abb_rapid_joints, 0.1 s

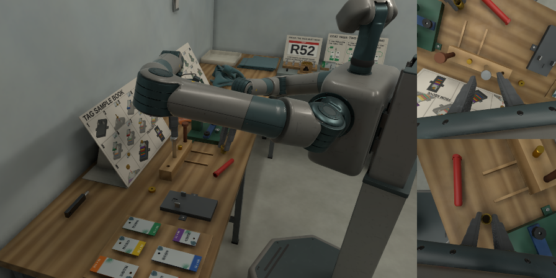R joints 66 22 -74 118 -111 86 9, 493 43 32, 5 34 -94, 99 -16 0, 25. L joints 110 45 -107 106 -77 84 -71, 588 250 168, 0 0 -100, -77 64 0, 50. Torso joints 598. Base. Camera -134 1020 751, 51 -70 -51, -80 -60 3
T_ROB_R: MoveAbsJ [65.8,22.1,-73.7,118.3,-110.6,86.2,9.2], vmax, fine, tool0;
T_ROB_R: g_MoveTo 24.6;
T_ROB_L: MoveAbsJ [110.3,44.6,-107.0,105.9,-77.1,83.8,-71.2], vmax, fine, tool0;
T_ROB_L: g_MoveTo 49.8;
Set_torso [598.3];
Set_base [0.0,0.0,0.0];

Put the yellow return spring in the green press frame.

T_ROB_R: MoveAbsJ [67.2,22.1,-72.7,118.7,-108.9,87.2,9.7], vmax, fine, tool0;
T_ROB_R: g_MoveTo 0.0;
